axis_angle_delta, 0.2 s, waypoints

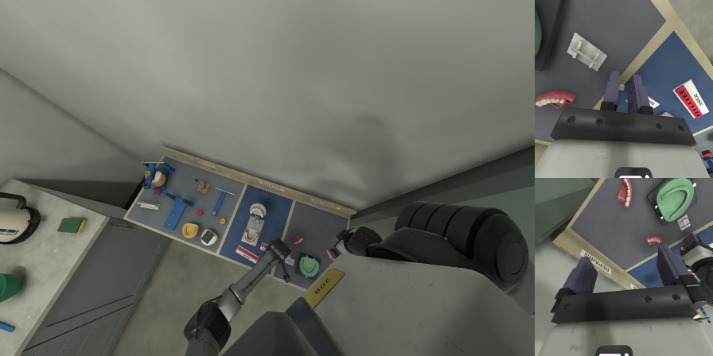R 20 -260 223, 0 0 -100, 0 100 0, 94. L 131 -42 28, -15 10 -98, 53 85 0, 17. Base. Camera 202 -36 961, 27 -23 -94, -65 -76 0

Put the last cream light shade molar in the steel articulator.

right position: 0.0 0.0 0.0
left position: 0.0 -0.1 -0.7
base: 0.0 0.0 0.0
